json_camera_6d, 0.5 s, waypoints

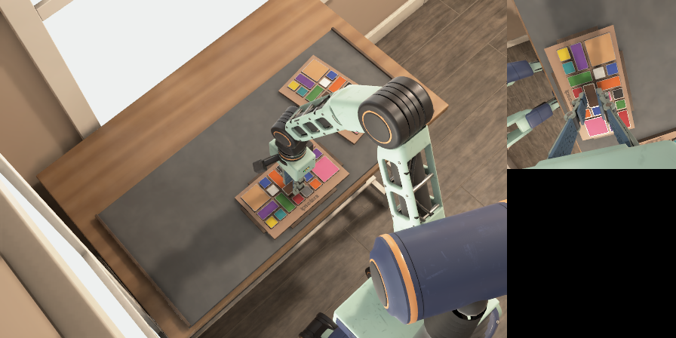R 97 34 1630, 6 43 90, -64 -68 37, 23. Base. Camera 1547, -7 -43 -90
{"arm": {"position": [0.097, 0.034, 1.630], "rotation": [-0.768, 0.596, -0.233, -0.637, -0.677, 0.368], "gripper": 0.023}, "base": [0.000, 0.000, 0.000]}

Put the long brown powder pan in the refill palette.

{"arm": {"position": [0.099, 0.034, 1.634], "rotation": [-0.747, 0.619, -0.243, -0.662, -0.658, 0.360], "gripper": 0.018}, "base": [-0.001, 0.001, 0.001]}
